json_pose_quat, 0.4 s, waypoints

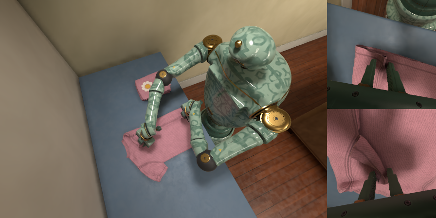R 624 9 32, 29 -3 -96, -37 92 -14, 24. L 299 -62 24, 2 -26 -97, -3 97 -26, 24. Base. Camera 584 297 971, -16 -43 -89, -92 39 -2
{"right": {"position": [0.624, 0.009, 0.032], "rotation": [0.138, -0.197, 0.970, -0.044], "gripper": 0.024}, "left": {"position": [0.299, -0.062, 0.024], "rotation": [0.009, -0.017, 0.991, -0.129], "gripper": 0.024}, "base": [0.000, 0.000, 0.000]}

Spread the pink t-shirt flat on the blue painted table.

{"right": {"position": [0.622, 0.032, 0.061], "rotation": [0.134, -0.192, 0.971, -0.042], "gripper": 0.035}, "left": {"position": [0.315, -0.037, 0.051], "rotation": [0.011, -0.017, 0.992, -0.126], "gripper": 0.038}}
